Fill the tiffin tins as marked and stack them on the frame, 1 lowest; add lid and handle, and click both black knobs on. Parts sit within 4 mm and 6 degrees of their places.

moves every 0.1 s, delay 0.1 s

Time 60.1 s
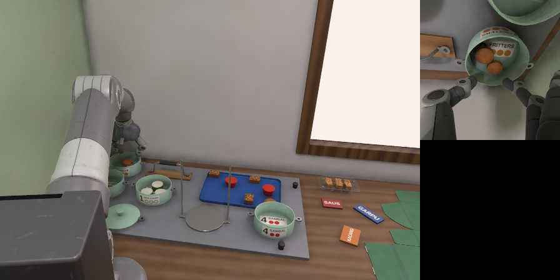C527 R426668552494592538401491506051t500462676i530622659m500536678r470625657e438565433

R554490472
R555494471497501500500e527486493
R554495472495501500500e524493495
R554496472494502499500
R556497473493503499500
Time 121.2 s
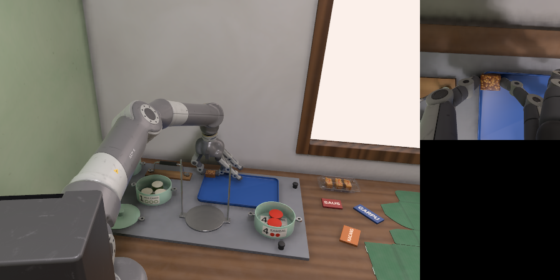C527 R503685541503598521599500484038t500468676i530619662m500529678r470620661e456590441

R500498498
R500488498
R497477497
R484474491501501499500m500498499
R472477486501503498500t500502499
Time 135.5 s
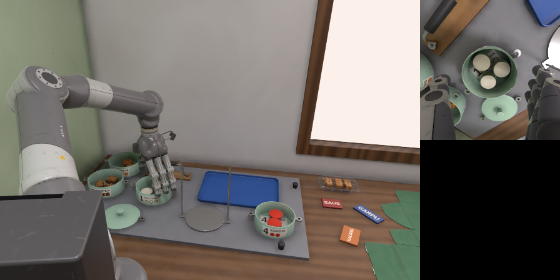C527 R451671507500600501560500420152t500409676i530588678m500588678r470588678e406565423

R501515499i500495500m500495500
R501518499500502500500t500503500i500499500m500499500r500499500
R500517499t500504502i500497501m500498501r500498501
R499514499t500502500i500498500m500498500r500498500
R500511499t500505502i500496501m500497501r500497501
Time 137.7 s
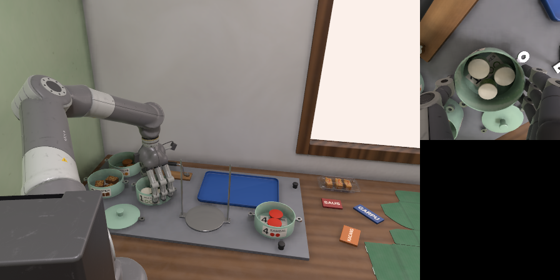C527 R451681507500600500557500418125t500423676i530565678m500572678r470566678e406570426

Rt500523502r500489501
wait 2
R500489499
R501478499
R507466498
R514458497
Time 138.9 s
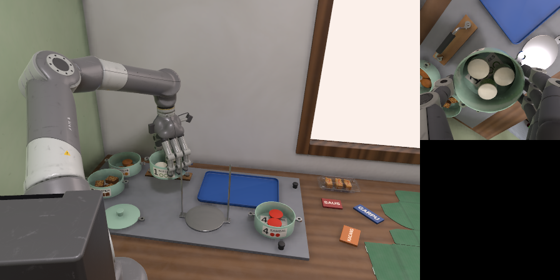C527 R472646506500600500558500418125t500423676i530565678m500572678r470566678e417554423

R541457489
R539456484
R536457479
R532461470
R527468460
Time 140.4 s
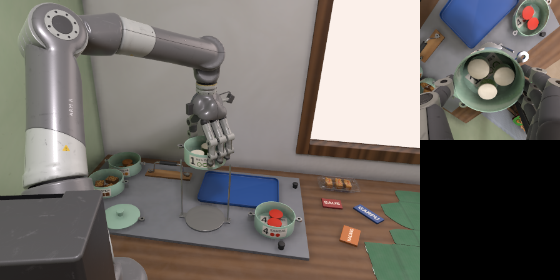C527 R499622475500600500558500419125t500423676i530565678m500572678r470566678e428531406

hold
R500510499
R500520500499500500500
R501522500
R501517499
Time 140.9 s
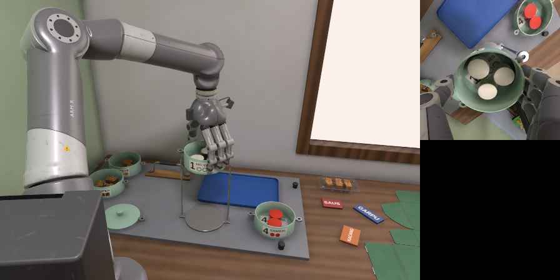C527 R499630476500600499558499419125t500423676i530565678m500572678r470566678e428534409

R500512498500500499500
R500509498
R500508499
R500509498
R500515498
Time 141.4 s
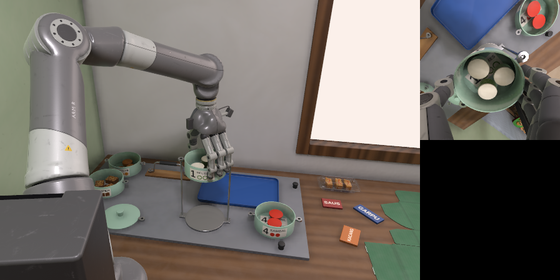C527 R499636475501600499558499419125t500423676i530565678m500572678r470566678e428536411

R500523499
R500532499
R500539499
R499543499
R500544498
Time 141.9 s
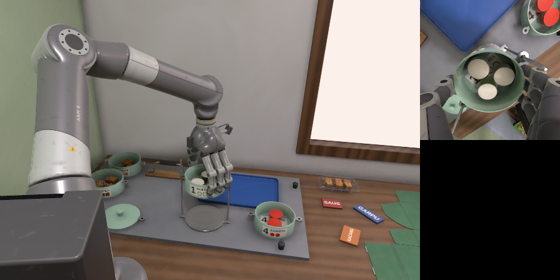C527 R499656476500600499558499419125t500423676i530565678m500572678r470566678e428544418

R500544498
R500543498
R500537499
R500530499
R500522498
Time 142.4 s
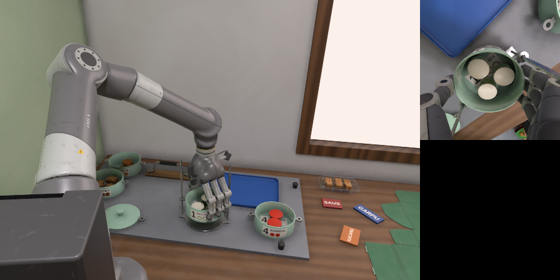C527 R499677475501600499558499419125t500423676i530565678m500572678r470566678e430554426

R500515498t500518502i500491500m500490501r500492500
R500507499t500506501i500497500m500497500r500497500
Rt500499500i500501500m500501500r500501500
Rt500498500i500502500m500502500r500502500
Rt500497500i500503500m500503500r500503500
Rt500496500i500504500m500504500r500504500
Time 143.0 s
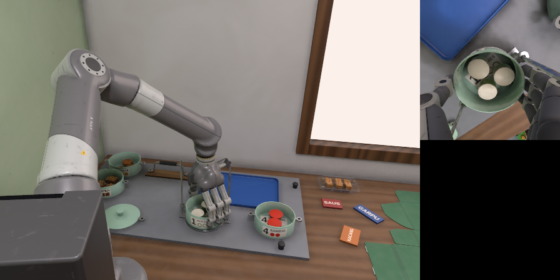C527 R499680475501600499558499419131t500420675i530568678m500575678r470569678e430556427

Rt500491500i500515500m500510500r500514500
Rt500495500i500513500m500507500
Rt500498501
hold
hold
hold
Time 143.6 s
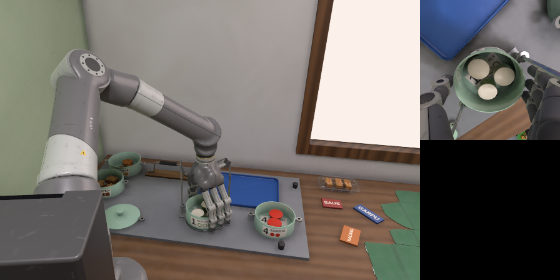C527 R499680475501600499558499419144t500415676i530582678m500583678r470582678e430556427

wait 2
R499486499t500499500i500502500m500501500r500502500
R498471502
R492462512r500501500e491495495
R484464524
R475474536
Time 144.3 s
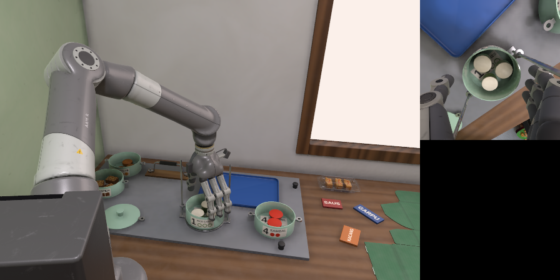C527 R497667479501600500558499419146t500414676i530584678m500584678r470584678e426551423

R470486544501499500500
R466498548503498499500
R465503547504498498500
R463505545505498497500
R460505543505498497500
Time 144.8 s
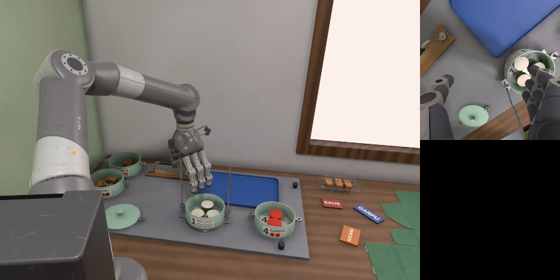C527 R479662504503600503560500420146t500414676i530584678m500584678r470584678e419559426

R458506541505498497500
R456506539506497497500
R455507536506497497500
R453507534506498498500
R452507533506498498500
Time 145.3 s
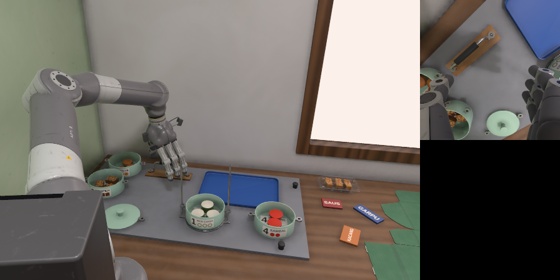C527 R454665526508599512564504423146t500414676i530584678m500584678r470584678e410570428

R452506532506497498500
R451506532506497497500
R451505531505497497500
R452504527505497498500
R457503523505498499500
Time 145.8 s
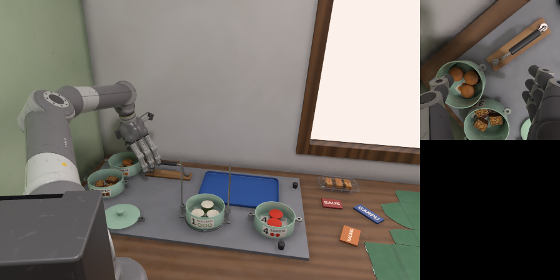C527 R427668544512597521568507427146t500414676i530584678m500584678r470584678e405584430

R468505516504498499500
R480509510503499499500
R490506504
hold
hold
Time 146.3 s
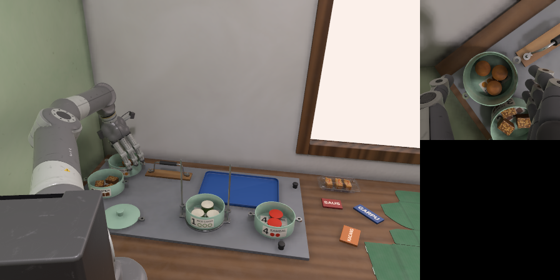C527 R413671551514596525569509428146t500414676i530584678m500584678r470584678e407592433

hold
R501508497
R501515496
R501518497501500500500
R501517497
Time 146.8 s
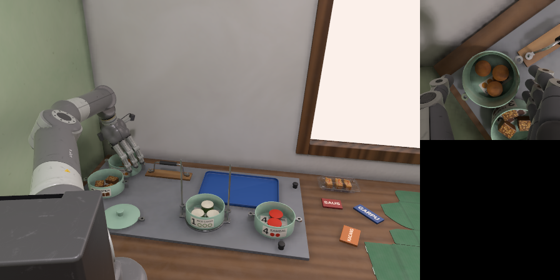C527 R413676551513596526569510428146t500414676i530584678m500584678r470584678e406594433

R501514497
R501510497
R501505496
hold
R500499497
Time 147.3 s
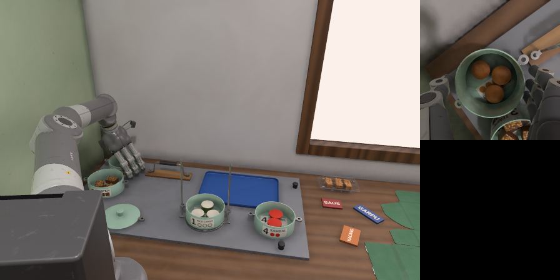C527 R413681551513596526569510428146t500414676i530584678m500584678r470584678e406596433

Rt500505500i500495500m500495500r500496500
Rt500513500i500487500m500487500r500488500
Rm500487500
Rt500509500i500488500m500487500r500489500
Rt500495500i500499500m500498501r500495500
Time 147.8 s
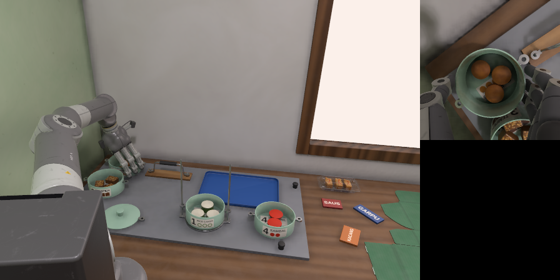C527 R413681551514596526569510428128t500423676i530572678m500575677r470572678e406597433

Rt500502502i500498501m500494502r500499501
Rt500512503i500495501m500491502r500497501
Rt500522504i500491502m500488502r500493502
Rt500520503i500492501r500493501
Rt500522501i500490500m500483501r500489500
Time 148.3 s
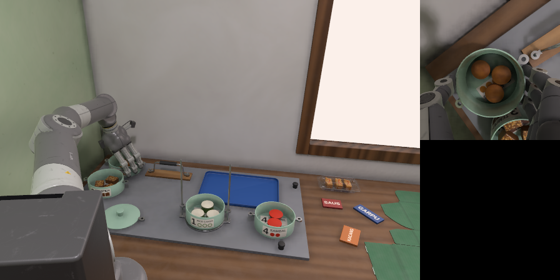C527 R413681551513596526569510428127t500424677i530567679m500574678r470569679e406597433

Rt500521501i500489500
hold
Ri500490501
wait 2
R501489497
R503478496501498500500e506500504
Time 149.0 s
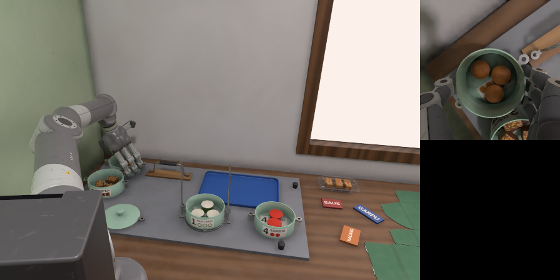C527 R413678551513596526569510429127t500423676i530567679m500573677r470569678e406596433

R507473495501493500500e503492501
R512475492500486500500
R519475490500480500500
R525474486500476500500
R527472485500474500500
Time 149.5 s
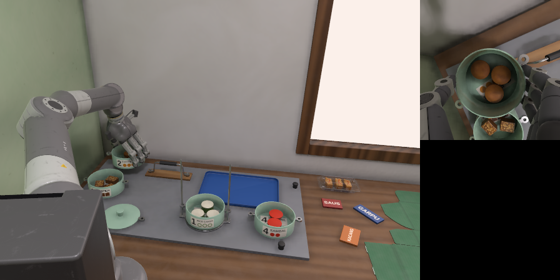C527 R422664547504595530589510456127t500423676i530567679m500574677r470569678e404579428

R528473485500474500500
R529474485500474500500
R529474484499473500500
R528474484499473500500
R529475484500474500500
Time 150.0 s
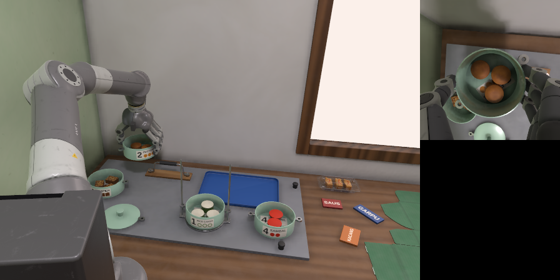C527 R436652540490595528600510501127t500423676i530567679m500574677r470569678e418559426

R529476482500474500500
R529478481499474500500
R529479481499473500500
R529480480499473500500
R529480479500474500500
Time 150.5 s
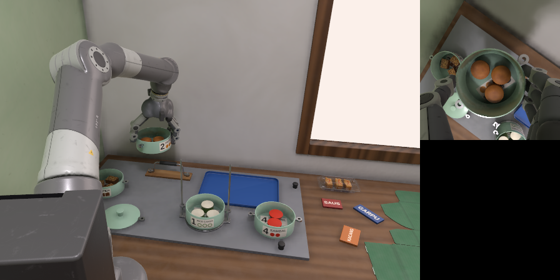C527 R452640531478596520586509550127t500423676i530567679m500574677r470569678e436549424

R528481478500474500500
R528483478499474500500e527509507
R529484477499474500500
R528486476499473500500
R528486474499473500500
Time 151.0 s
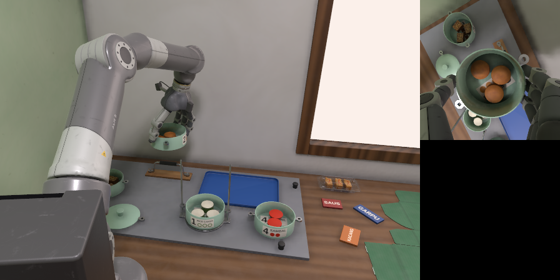C527 R469630518471596505547509588127t500423676i530567679m500574677r470569678e450546422

R527488473499473500500
R526489473499474500500
R525491472499474500500
R525493470499473500500
R524494469499473500500
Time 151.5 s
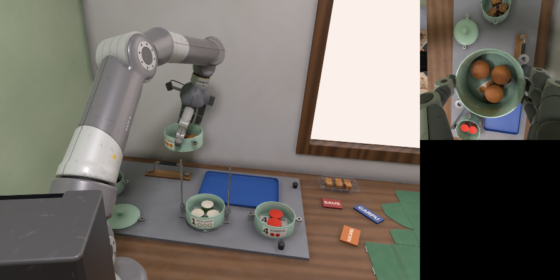C527 R483625505472596492503509600127t500423676i530567679m500574677r470569678e460543419

R523495469499474500500
R523496468499474500500
R523497468499473499500
R522497467500473499500
R520498468500474500500
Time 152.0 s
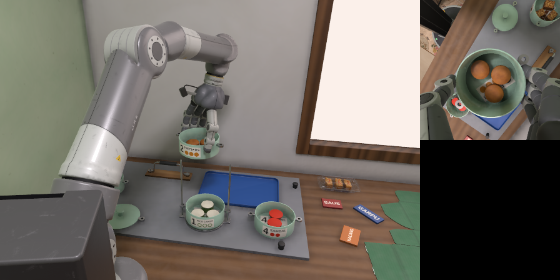C527 R496622488480596480454509588127t500423676i530567679m500574677r470569678e465538413

R517499472499478500500
R514500478499483499500
R507501487499491499500
hold
hold
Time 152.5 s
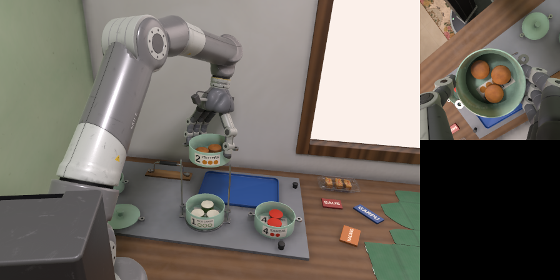C527 R503622479486596475433510573127t500423676i530567679m500574677r470569678e466534409

R500500499500500500500
hold
R499500498
R495502494
R492505491e494502504
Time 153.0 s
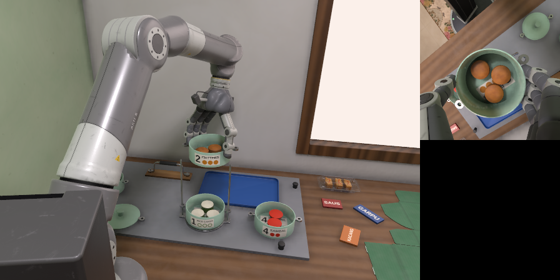C527 R502622478486596474433510573127t500423676i530567679m500574677r470569678e466533408

R492508491501501501500e495503505
R495513494
R498517496
R499518497
R499514498
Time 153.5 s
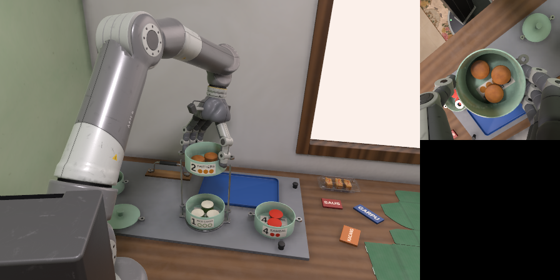C527 R499630476485596475433509574127t500423676i530567679m500574677r470569678e464533408

R500510498
R500509499
R500510499
R500514498
R500519498
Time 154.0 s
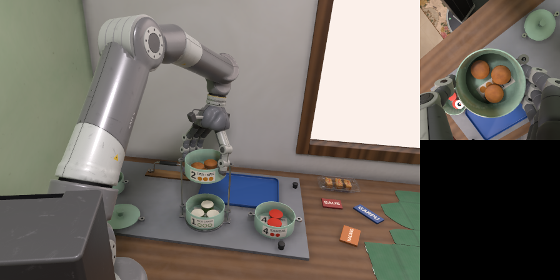C527 R499637476485596475433509574127t500424676i530567679m500574677r470569678e465534409

R500528499
R500536499
R500542498
R501542498
R501538499
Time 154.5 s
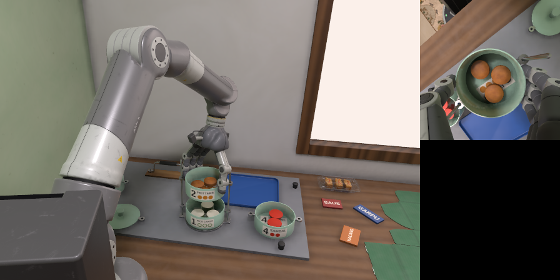C527 R499656476485596475433509574127t500424676i530567679m500574677r470569678e467541416

R500532499
R500523498
R500515498t500515502i500493500m500488501r500492501
R500508499t500505501i500498500m500496500r500497500
Rt500499500i500501500m500501500r500501500
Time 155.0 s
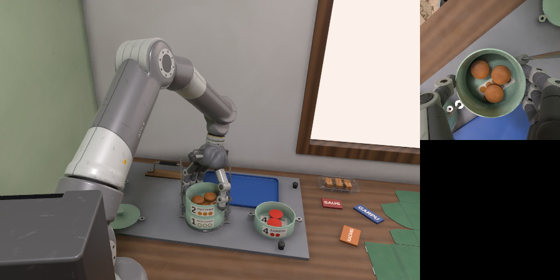C527 R499668476485596475433509574128t500423676i530567678m500574677r470569678e469546419

Rt500498500i500502500m500502500r500502500
Rt500497500i500503500m500503500r500504500
Rt500497500i500504500m500504500r500504500
R500500498t500492500i500514500m500508501r500511500
Rt500495500i500512500m500505501
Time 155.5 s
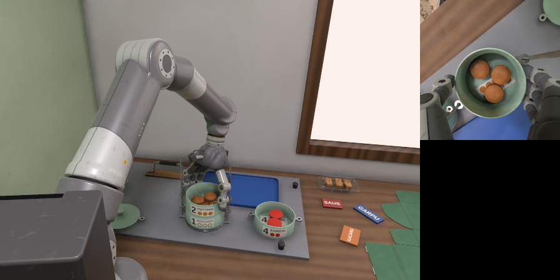C527 R500668476485596475433509574139t500418675i530574679m500580677r470575678e469546419

Rt500498501
hold
Rt500501500
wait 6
R499501499
hold
hold
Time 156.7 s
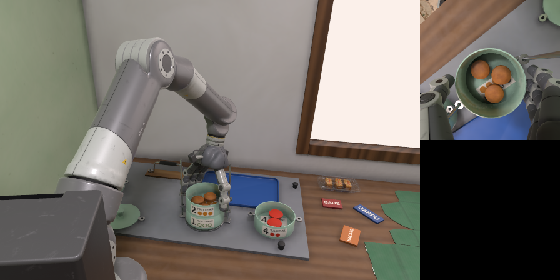C527 R499668476485596475433509574143t500416676i530582678m500582678r470582678e468546419

hold
R497489499500502500500t500498500i500502500m500501500r500501500
R491478500501504500500
R475476502502509499500t500499500i500501500r500501500e481489496
R459482504503515498500
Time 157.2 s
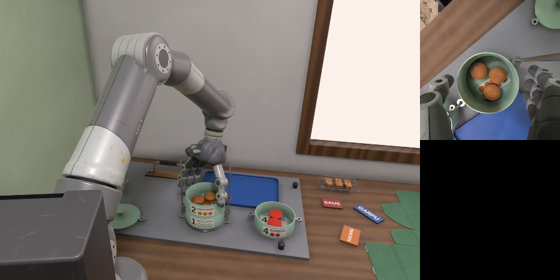C527 R492660477484596479442508581146t500414676i530584678m500584678r470583678e464541416

R448487508503518497500
R445489509503519497500
R444493512503520497500
R443497515503520496500
R444501518502520496500
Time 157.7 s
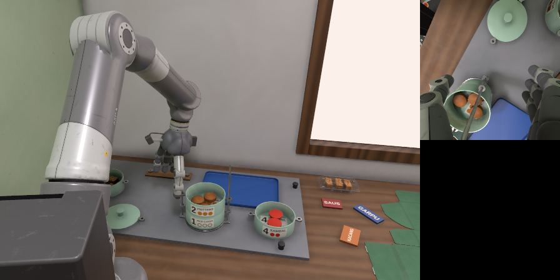C527 R464656483484598490472506596146t500414676i530584678m500584678r470583678e447532409

R445504520502520496500
R446508522502520496500
R447509524502520496500
R448510526502520496500e461524516
R449512527502520496500
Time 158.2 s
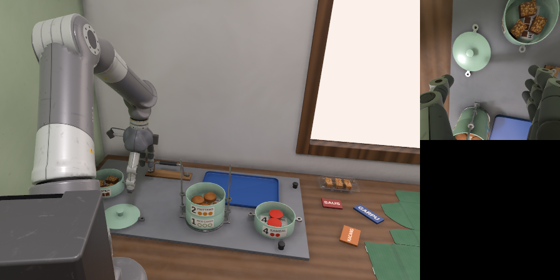C527 R431660497491600498515503599146t500414676i530584678m500584678r470583678e428537412

R450514528501520495500
R452515530501520495500
R456515529501519496500
R460515527500517497500
R470515520500513497500
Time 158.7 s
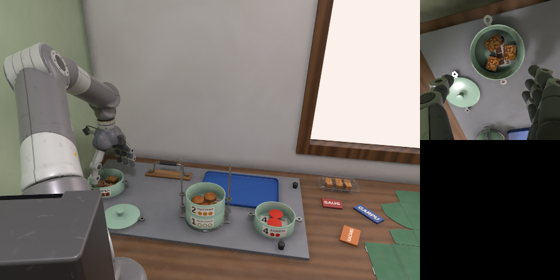C527 R407668513499600499549501587146t500414676i530584678m500584678r470583678e409555419

R481515513501508498500
R491509505501504500500
R499502501
hold
hold
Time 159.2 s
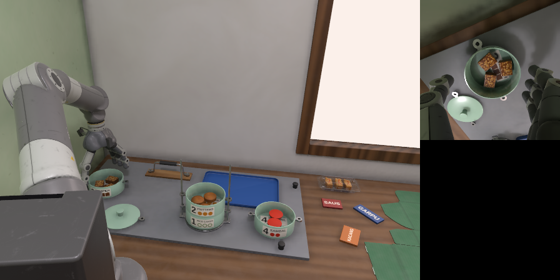C527 R403671515500600500554500584146t500414676i530584678m500584678r470583678e406562422

hold
hold
hold
R502500499
hold
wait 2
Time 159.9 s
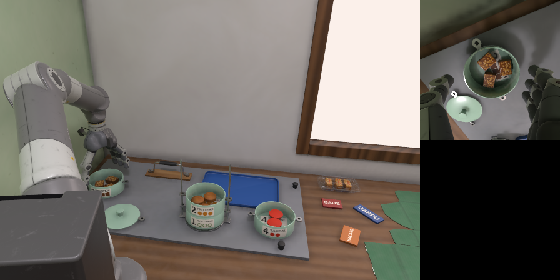C527 R403671515500600500553500585146t500414676i530584678m500584678r470583678e407562422

R500507500500505500500
R501513501500510500500
R501517501500509500500
R500516500501506500500
R500515499
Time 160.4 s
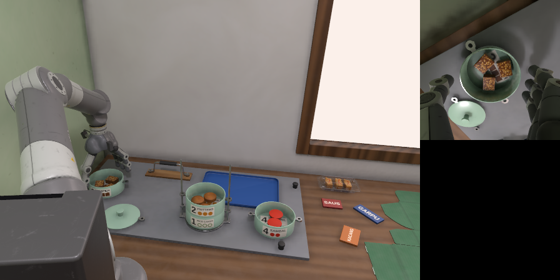C527 R403677516500600500563500577146t500414676i530584678m500584678r470583678e406566424

R500512499
R500508499
hold
hold
R501499498t500505500i500496500m500495500r500496500
